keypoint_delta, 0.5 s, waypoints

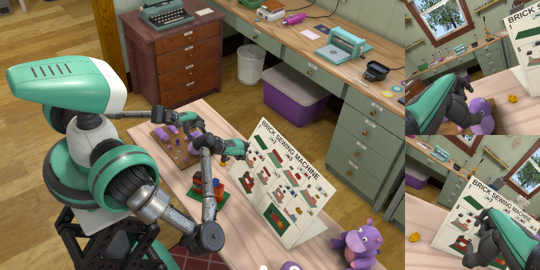R 119 1074 998, 17 97 15, 91 -22 36, 28, tips 16 17 107, 16 77 108, 6 44 74, -10 40 66, -21 39 59. L -32 1114 1182, 37 93 -1, -70 26 -67, 32, tips 15 -14 124, 15 -80 125, 6 -44 74, -10 -40 66, -21 -39 59. Base. Camera 1254, -1 69 72, 100 1 0

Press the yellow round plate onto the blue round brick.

R462575579467499483483512464t499500500i500500500m500500499r500500500l500500500 L496501607503503524510493509t500500500i500500500m500500500r500499499l501500501 B500500500
